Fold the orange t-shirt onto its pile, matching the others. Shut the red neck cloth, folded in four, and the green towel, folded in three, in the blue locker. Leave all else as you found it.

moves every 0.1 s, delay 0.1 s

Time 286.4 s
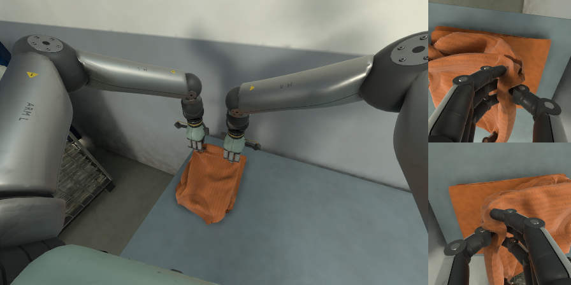C546 R525629352503600506463507407003t500489644i523496643m500510647r477500646e570521299 L487629368503600506537493593005t500517644i523500645m500494647r477500644e429526323 E512545

R505508509 L505508509500500500500
R506508510 L506508510
R506508510 L505508510
R505510510 L505508510
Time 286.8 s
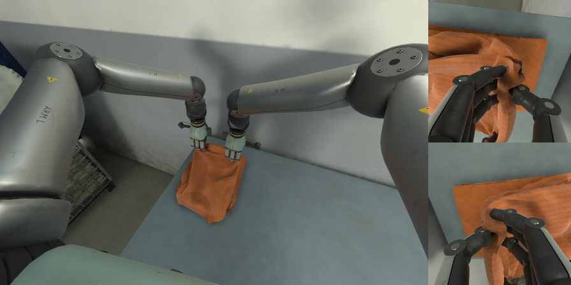C546 R527634358503600506463506407003t500489644i523496643m500510647r477500646e568526300 L489634373502600506537494593005t500517644i523500645m500494647r477500644e433530325 E512545

R505509510500500500500e498518506 L505508510500500500500
R505509509 L505509510
R506509509 L505509509
R505509509500500500500e495518505 L505509509500500501500
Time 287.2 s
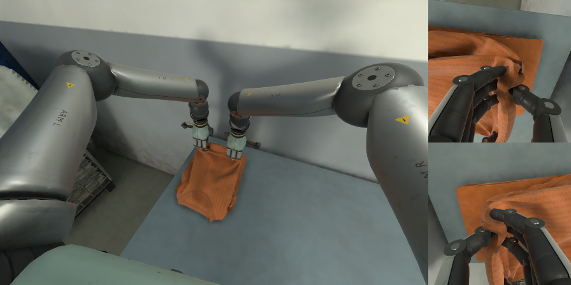C546 R529639362503600505463506407003t500489644i523496643m500510647r477500646e567532302 L491639378502600505537494593005t500517644i523500645m500494647r477500644e438533327 E512545

R505509509e496520505 L504509509
R506510509e495518504 L505509510500500500500
R505509509500500500500e493519504 L505509510e513518504
R505509509e492520504 L505509510500500500500e515520504
